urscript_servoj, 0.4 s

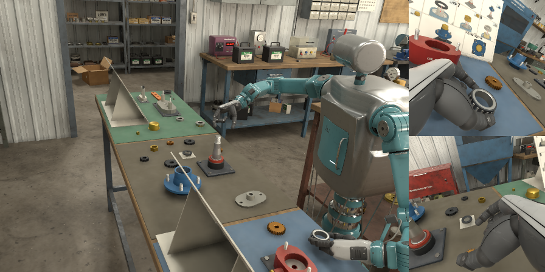R joints 71 64 -65 119 49 -42 99, 563 -177 113, 22 73 -64, 96 -29 0, 41, tips 15 8 125, 16 85 125, 6 44 75. L joints 4 33 48 87 97 -88 4, 407 462 26, 20 -90 -40, -98 -22 0, 32, tips 15 -14 125, 15 -79 126, 6 -44 64. Torso joints 260. Base. Camera 891 1153 657, -17 -90 -40, -99 16 6
servoj([1.2321, 1.1128, -1.1288, 2.0727, 0.8466, -0.7345, 1.7263]) # right
rq_move(145) # right
set_thumb([0.015, 0.008, 0.125]) # right
set_index([0.016, 0.085, 0.125]) # right
set_middle([0.006, 0.044, 0.075]) # right
servoj([0.0663, 0.5763, 0.8446, 1.5213, 1.6904, -1.5273, 0.0780]) # left
rq_move(169) # left
set_thumb([0.015, -0.014, 0.125]) # left
set_index([0.015, -0.079, 0.126]) # left
set_middle([0.006, -0.044, 0.064]) # left
set_torso([0.260])
set_base([0.000, 0.000, 0.0000])

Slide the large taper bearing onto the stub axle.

rq_move(144) # right
set_middle([0.006, 0.044, 0.074]) # right
servoj([0.1098, 0.5078, 0.7447, 1.8088, 1.5680, -1.4207, 0.3469]) # left
rq_move(207) # left
set_thumb([0.016, -0.032, 0.122]) # left
set_index([0.017, -0.061, 0.123]) # left
set_middle([0.006, -0.045, 0.063]) # left
